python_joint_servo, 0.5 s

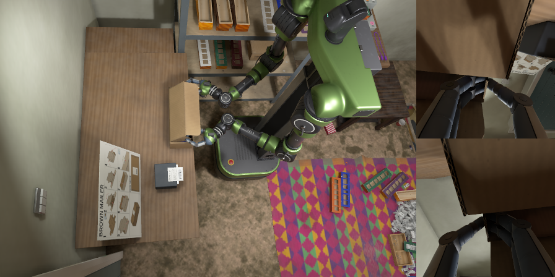R joints -36 -15 98 -92 -80 12, 519 -146 929, 100 -7 6, 6 100 6, 0, tips 0 -7 144, 12 8 146, -12 8 146. L joints -35 -16 98 -92 -79 12, 519 151 924, 100 7 5, -7 100 -6, 0, tips 0 7 144, 12 -7 146, -12 -7 146. Torso joints 628. Base. Camera 648 625 2367, -15 -31 -94, -99 9 13
right.servo_j([-0.631, -0.265, 1.713, -1.607, -1.399, 0.212])
right.gripper.move(0.000)
right.move_thumb(0.000, -0.007, 0.144)
right.move_index(0.012, 0.008, 0.146)
right.move_middle(-0.012, 0.008, 0.146)
left.servo_j([-0.615, -0.273, 1.711, -1.600, -1.384, 0.217])
left.gripper.move(0.000)
left.move_thumb(0.000, 0.007, 0.144)
left.move_index(0.012, -0.007, 0.146)
left.move_middle(-0.012, -0.007, 0.146)
torso.move(0.628)
base.move(0.000, 0.000, 0.000)

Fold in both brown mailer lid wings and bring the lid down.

right.servo_j([-0.584, -0.216, 1.665, -1.604, -1.353, 0.202])
right.move_thumb(0.000, 0.011, 0.134)
right.move_index(0.012, -0.008, 0.138)
right.move_middle(-0.012, -0.006, 0.139)
left.servo_j([-0.571, -0.223, 1.671, -1.604, -1.340, 0.209])
left.move_thumb(0.000, -0.011, 0.134)
left.move_index(0.012, 0.006, 0.139)
left.move_middle(-0.012, 0.010, 0.137)
base.move(-0.018, 0.000, 0.000)
